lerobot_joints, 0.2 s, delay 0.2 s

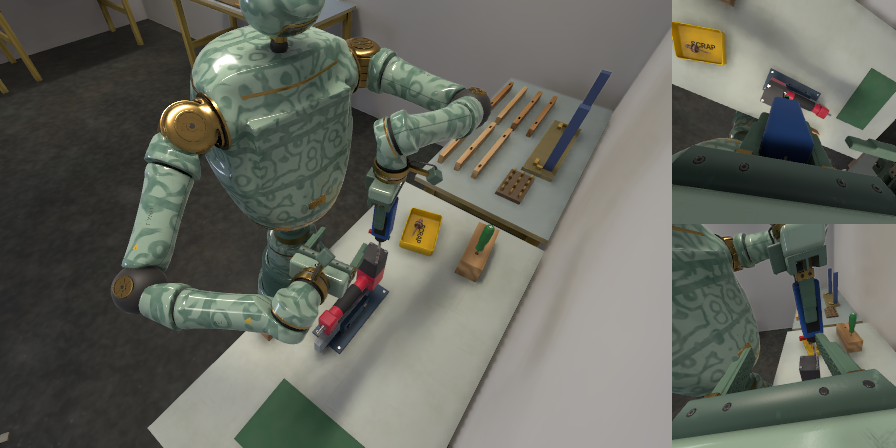R joints 44 49 -47 103 -67 89 -103, 355 -107 385, -38 91 -17, 92 38 -2, 85. L joints 89 15 -77 108 -136 128 70, 363 10 387, 2 -1 -100, 39 -92 1, 42. Torso joints 464. Base. Camera 682 -433 968, -48 45 -75, 67 74 2
{"right_j1.pos": 44.4, "right_j2.pos": 48.8, "right_j3.pos": -47.5, "right_j4.pos": 102.8, "right_j5.pos": -67.1, "right_j6.pos": 88.6, "right_j7.pos": -103.2, "right_grip.pos": 77, "left_j1.pos": 88.9, "left_j2.pos": 14.8, "left_j3.pos": -77.0, "left_j4.pos": 108.0, "left_j5.pos": -136.4, "left_j6.pos": 128.1, "left_j7.pos": 69.5, "left_grip.pos": 38, "t1.pos": 463.8, "forward.pos": 0.0, "left.pos": 0.0, "turn_left.pos": 0.0}

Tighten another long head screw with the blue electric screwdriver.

{"right_j1.pos": 44.5, "right_j2.pos": 48.7, "right_j3.pos": -47.6, "right_j4.pos": 102.6, "right_j5.pos": -67.2, "right_j6.pos": 88.7, "right_j7.pos": -103.3, "right_grip.pos": 77, "left_j1.pos": 88.0, "left_j2.pos": 14.6, "left_j3.pos": -77.5, "left_j4.pos": 107.9, "left_j5.pos": -137.0, "left_j6.pos": 127.4, "left_j7.pos": 69.9, "left_grip.pos": 29, "t1.pos": 463.8, "forward.pos": 0.2, "left.pos": -0.2, "turn_left.pos": 0.0}
